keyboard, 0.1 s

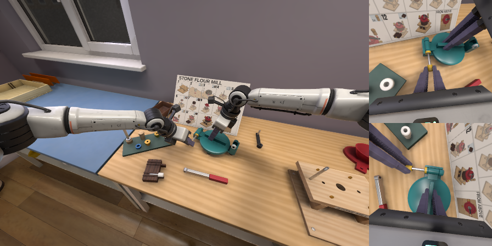R 138 464 413, -21 97 14, 55 0 83, 13. L 27 472 379, 49 82 29, 79 -29 -53, 15. Base. Camera 520, 0 67 74, 100 0 0

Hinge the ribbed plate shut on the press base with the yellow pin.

R> x13 L> d5 w7 x15
